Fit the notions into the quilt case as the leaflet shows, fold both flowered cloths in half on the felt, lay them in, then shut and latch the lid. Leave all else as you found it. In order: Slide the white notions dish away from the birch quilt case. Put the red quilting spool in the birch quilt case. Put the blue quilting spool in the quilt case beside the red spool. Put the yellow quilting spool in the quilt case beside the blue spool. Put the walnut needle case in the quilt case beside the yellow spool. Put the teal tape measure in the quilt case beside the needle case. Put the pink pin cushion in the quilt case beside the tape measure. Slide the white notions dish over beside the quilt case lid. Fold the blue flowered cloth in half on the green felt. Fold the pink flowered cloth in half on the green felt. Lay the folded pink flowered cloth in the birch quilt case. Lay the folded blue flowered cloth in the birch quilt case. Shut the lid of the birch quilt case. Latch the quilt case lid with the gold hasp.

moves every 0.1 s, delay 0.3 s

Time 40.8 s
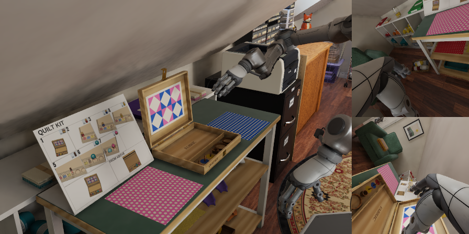C523 R554629608447585496451466419104t509490633i525612635m507613635r489613631e648587701 L587650448508600503594491533104t509510633i525388635m506387635r489387631e673550415

R512524511497522480500e483493489
R510519510499518485500e486495491
R508514508500513489500e488496492
R506509505500508493500e490497493
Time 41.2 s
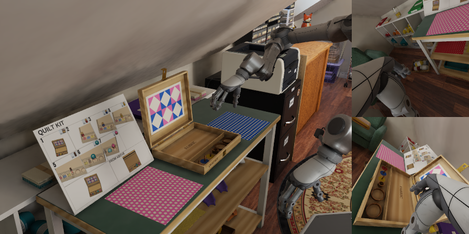C523 R560645613486599500414487451104t509490633i525612635m507613635r489613631e643584698 L587650448508600503594491533104t509510633i525388635m506387635r489387631e673550415

Re492498494
hold
hold
hold
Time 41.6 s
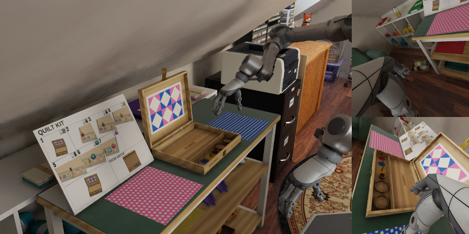C523 R563650616500600500406500466104t509490633i525612635m507613635r489613631e640582697 L587650448508600503594491533104t509510633i525388635m506387635r489387631e673550415

hold
hold
R502501502
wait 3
Li499500500m500502500
